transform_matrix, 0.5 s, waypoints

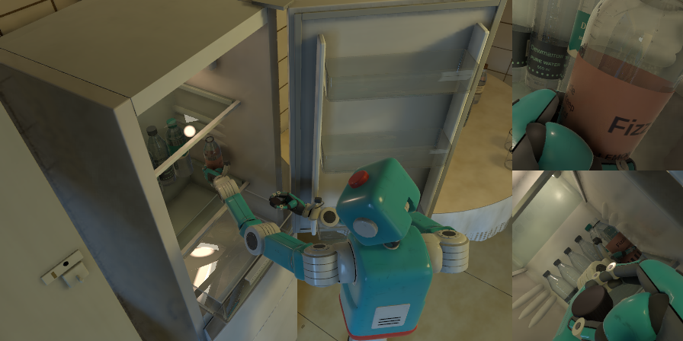R 289 236 1254, -29 92 28, 96 29 4, 24, tips 10 14 82, 16 47 83, 4 48 82, -6 28 37, -14 28 33. L 525 409 1207, 92 -27 -28, -27 -96 1, 47, tips 10 -4 82, 13 -63 83, 2 -59 83, -8 -61 81, -18 -63 70. Camera -506 291 2143, 73 -1 -69, -8 -99 -7
right matrix: 0.049 0.955 -0.291 0.289 -0.276 0.293 0.915 0.236 0.960 0.036 0.278 1.254; gripper: 0.024; thumb: 0.010 0.014 0.082; index: 0.016 0.047 0.083; middle: 0.004 0.048 0.082; ring: -0.006 0.028 0.037; little: -0.014 0.028 0.033
left matrix: 0.273 -0.275 0.922 0.525 -0.072 -0.961 -0.265 0.409 0.959 0.006 -0.282 1.207; gripper: 0.047; thumb: 0.010 -0.004 0.082; index: 0.013 -0.063 0.083; middle: 0.002 -0.059 0.083; ring: -0.008 -0.061 0.081; little: -0.018 -0.063 0.070

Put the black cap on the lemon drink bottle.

right matrix: 0.048 0.955 -0.291 0.290 -0.276 0.293 0.915 0.236 0.960 0.036 0.278 1.254; gripper: 0.009; thumb: 0.012 0.031 0.077; index: 0.015 0.037 0.081; middle: 0.004 0.041 0.080
left matrix: 0.268 -0.366 0.891 0.514 -0.098 -0.931 -0.352 0.399 0.958 0.007 -0.285 1.228; gripper: 0.032; thumb: 0.013 -0.047 0.066; index: 0.013 -0.045 0.084; middle: 0.003 -0.039 0.078; ring: -0.008 -0.051 0.080; little: -0.018 -0.060 0.072
